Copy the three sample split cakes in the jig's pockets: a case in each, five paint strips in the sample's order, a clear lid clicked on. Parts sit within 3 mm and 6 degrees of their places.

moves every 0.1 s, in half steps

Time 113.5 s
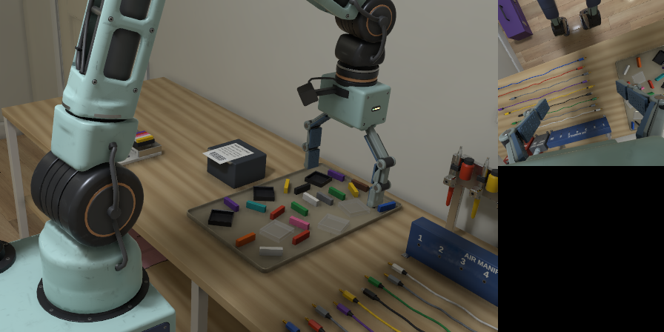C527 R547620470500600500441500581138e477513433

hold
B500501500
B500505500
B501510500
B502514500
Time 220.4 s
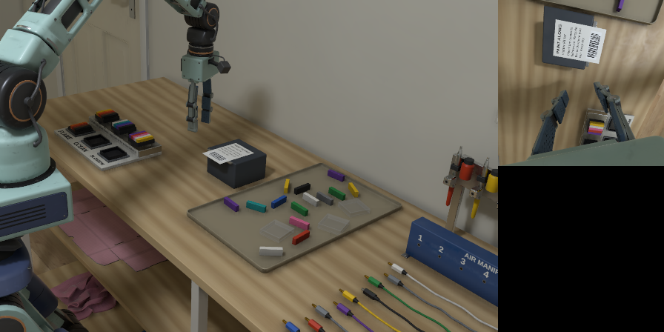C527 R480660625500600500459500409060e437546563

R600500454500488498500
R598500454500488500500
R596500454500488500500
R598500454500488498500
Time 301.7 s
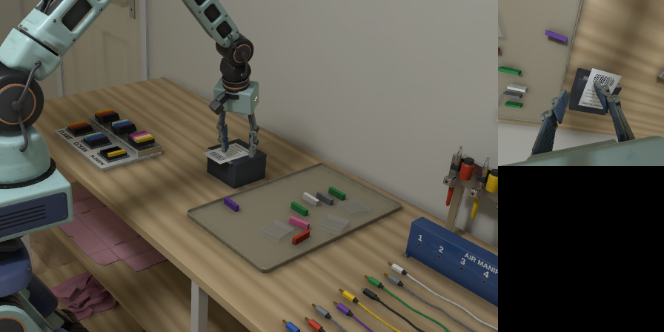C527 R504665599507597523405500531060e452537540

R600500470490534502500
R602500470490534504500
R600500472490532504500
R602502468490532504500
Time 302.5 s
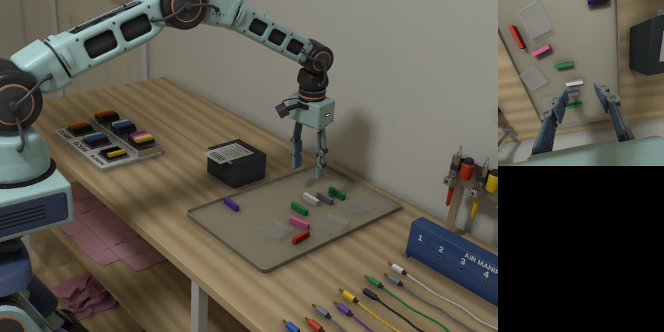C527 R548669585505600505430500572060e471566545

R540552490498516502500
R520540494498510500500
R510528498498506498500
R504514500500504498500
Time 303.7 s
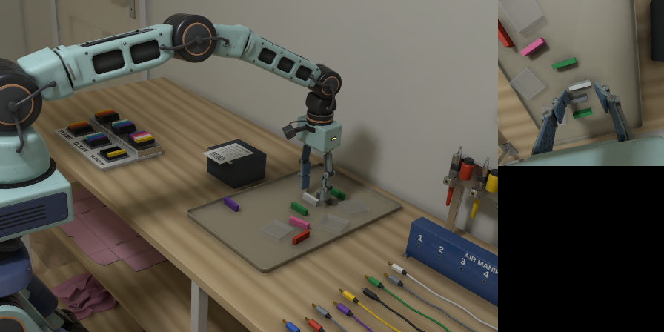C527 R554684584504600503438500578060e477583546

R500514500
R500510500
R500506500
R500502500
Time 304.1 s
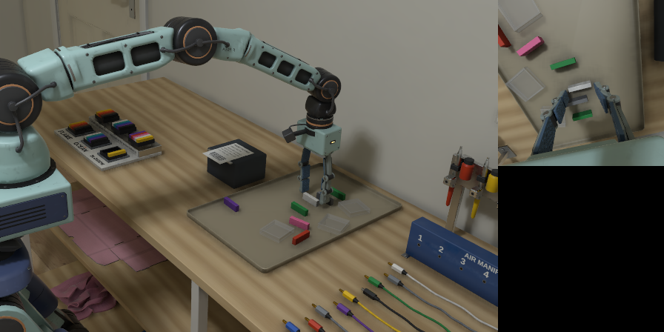C527 R554686584504600503438500578060e477584546

R500502500500500500486
hold
hold
hold
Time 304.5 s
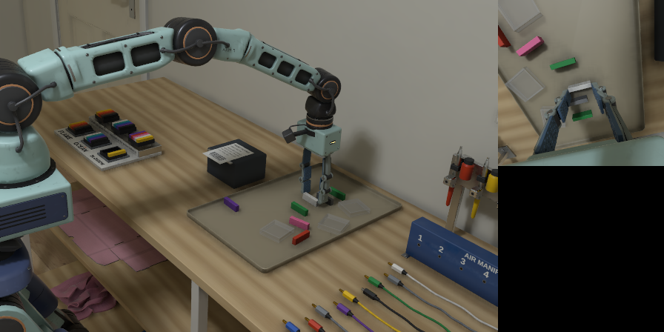C527 R554686584504600503438500578049e477584546

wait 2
R500492500500500500495
R500480500
R498464500500496500500
R496450500500492500500
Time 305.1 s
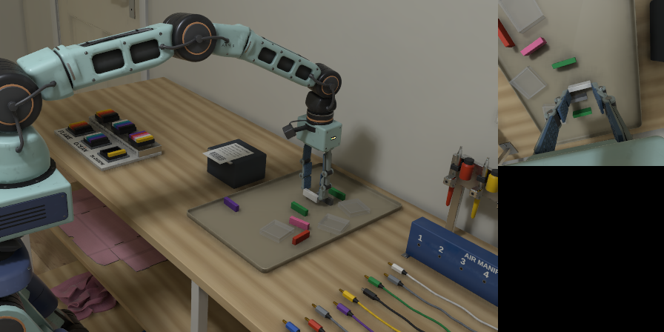C527 R554682584504600503437500578049e476581546

R484432506500486500500
R468424512500482500500e470430510
R442432520500478502500e456418512
R420450526498474502500e450416510
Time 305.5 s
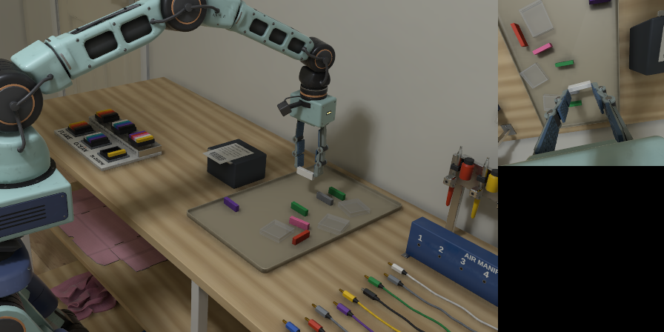C527 R546667586504600504427500569049e470565547

R408472528498472500500
R404488532498472502500
R402496532498470502500
R402500534500470502500
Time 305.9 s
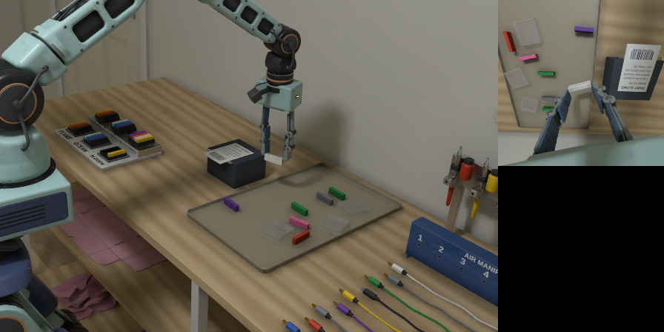C527 R528663592503600504416501554049e458550549

R402500532500470502500
R402500532500468502500
R400500532500466500500
R400500532500466500500
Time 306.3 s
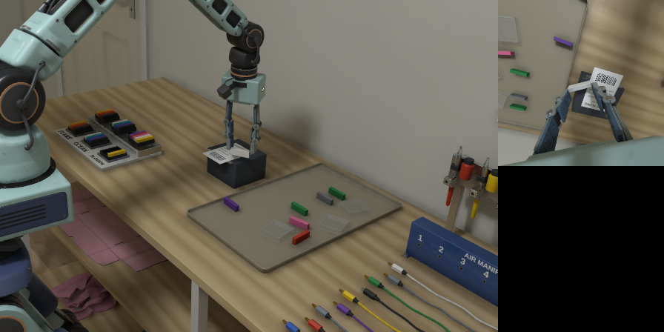C527 R504663601502600505404500528049e449542550

R402500532498466502500
R402500532498466502500
R402500534500466502500
R402500534500468500500
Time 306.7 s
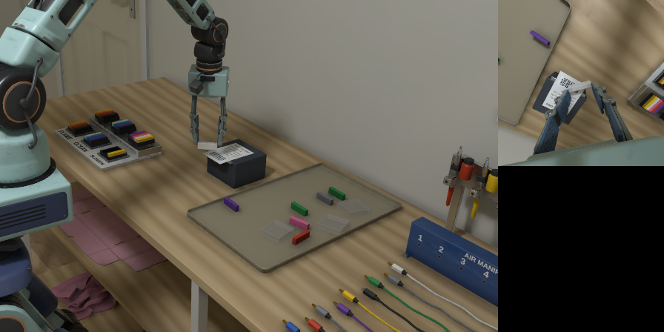C527 R482663608500600505400500502049e440537551

R400500534500468500500
R400500532500466502500
R400500532500466502500
R404500532500468500500
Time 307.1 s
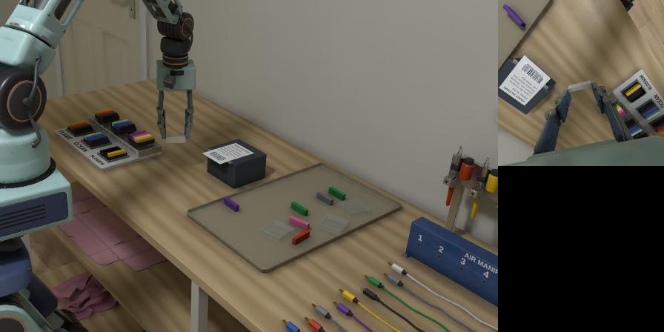C527 R460663615499600505403500477049e432534553

R402500534500470500500
R400500532500470502500
R402500532500472502500e458502518
R402504532500472500500e458506520
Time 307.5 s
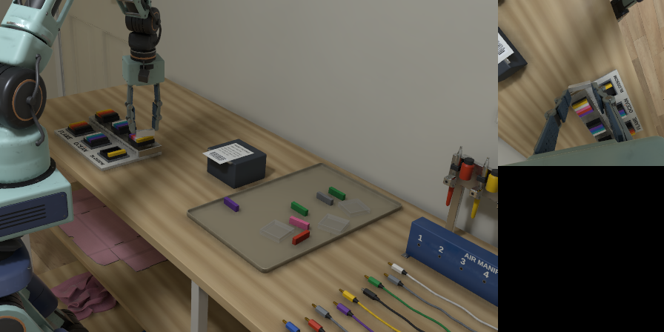C527 R439663623498600505411500455049e424534557

R404520532500472500500e466516526
R416538528500476500500
R438548522502480502500
R462552512502484502500
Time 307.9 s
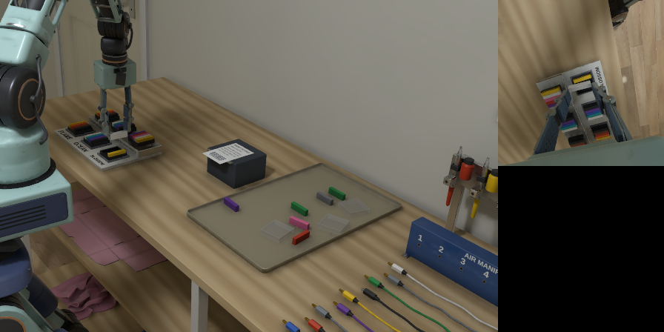C527 R420670629497600504420500439049e418539564

R482542506502490502500
R492526502500494500500
R498510502
R500504500
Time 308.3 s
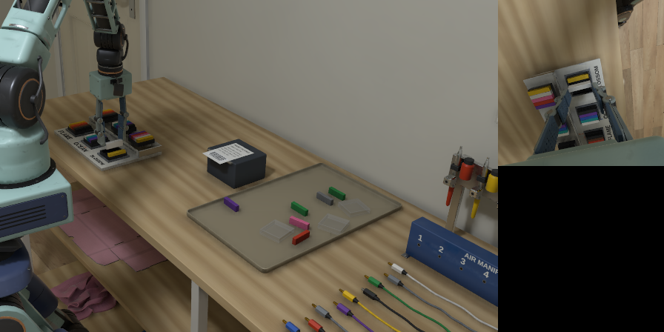C527 R418676630497600504424500435049e418543567

hold
hold
R502504498
R504508498500502500500
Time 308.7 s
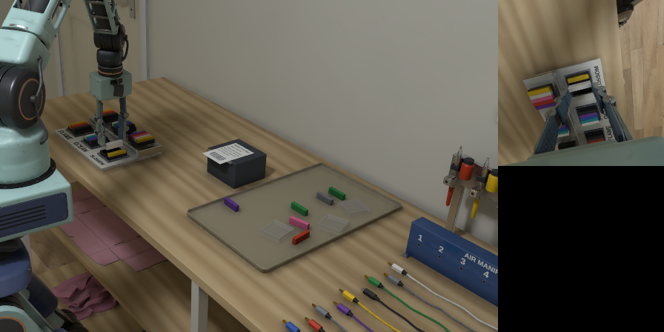C527 R418677630497600504424500435049e418543567

R504512500
R502514500
R500514500
R500514500
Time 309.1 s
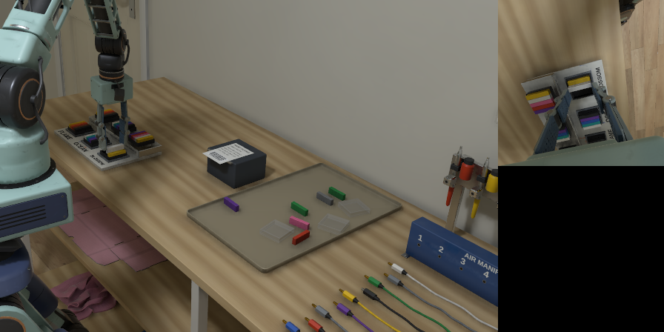C527 R418680630496600504423500436049e418545568

R500514500
R500512500
R500508500
R500506500
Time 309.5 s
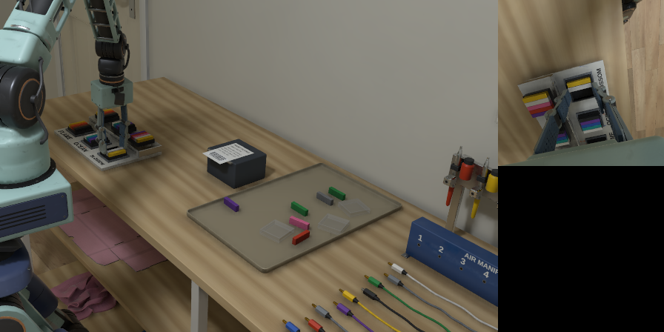C527 R418682630497600504423500436049e418547570

hold
hold
hold
R500500498500500500510
